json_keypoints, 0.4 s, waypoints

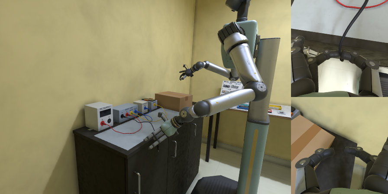R 588 -278 1138, 82 6 -57, 32 -87 37, 21, tips 0 -20 129, 23 102 129, 0 18 131, -23 103 129. L 337 580 871, 70 12 -70, 11 -99 -6, 0, tips 0 11 129, 23 -84 142, 0 -6 131, -23 -88 140. Base. Camera -95 1273 1270, 58 -79 -20, -81 -59 1
{"right": {"points": [489.8, -285.4, 1206.9, 581.2, -260.5, 1130.5, 594.4, -296.2, 1145.7], "thumb": [0.0, -20.2, 129.1], "index": [23.0, 102.4, 129.4], "middle": [0.0, 18.5, 131.1], "ring": [-23.0, 102.5, 129.0]}, "left": {"points": [252.5, 566.0, 955.0, 337.9, 570.0, 870.3, 335.8, 589.8, 871.4], "thumb": [0.0, 11.1, 129.4], "index": [23.0, -83.7, 142.3], "middle": [0.0, -5.6, 131.2], "ring": [-23.0, -87.8, 140.4]}, "base": [0.0, 0.0, 0.000]}

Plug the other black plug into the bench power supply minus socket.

{"right": {"points": [490.5, -284.4, 1206.8, 581.8, -259.2, 1130.3, 595.2, -295.4, 1145.7], "thumb": [0.0, -20.1, 129.2], "index": [23.0, 102.5, 129.6], "middle": [0.0, 18.0, 131.2], "ring": [-23.0, 102.3, 129.3]}, "left": {"points": [260.4, 584.4, 1006.0, 339.6, 573.0, 916.0, 343.3, 592.4, 919.1], "thumb": [0.0, 0.7, 123.1], "index": [23.0, -77.7, 145.3], "middle": [0.0, 10.9, 120.8], "ring": [-23.0, -86.5, 141.1]}}
